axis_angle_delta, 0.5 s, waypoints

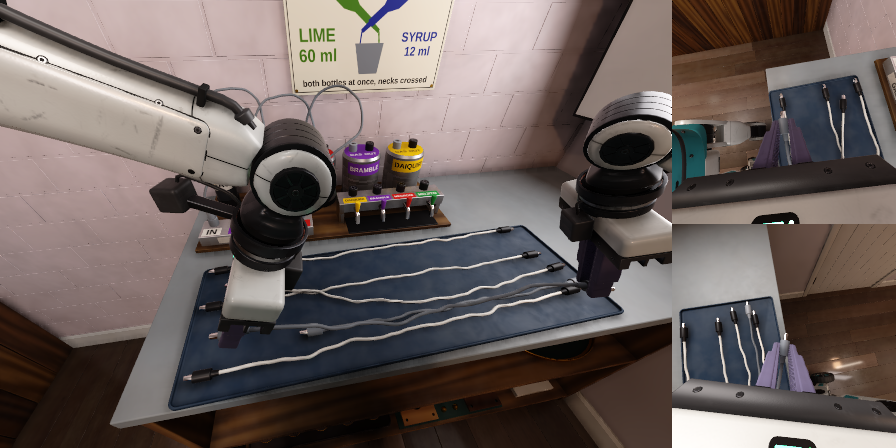R 349 -443 144, -10 -41 -91, -97 24 0, 16. L 331 115 144, -2 42 -91, 100 5 0, 16. Base. Camera 154 -9 470, 76 -8 -65, -11 -99 0

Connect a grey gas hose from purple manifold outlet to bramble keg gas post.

right position: 8.7 6.7 9.2; rotation: 0.65 -0.36 -0.67 29.5; gripper: 0.0
left position: 5.3 3.2 4.4; rotation: -0.65 -0.24 0.72 31.5; gripper: 0.0
base: 0.0 0.0 0.0
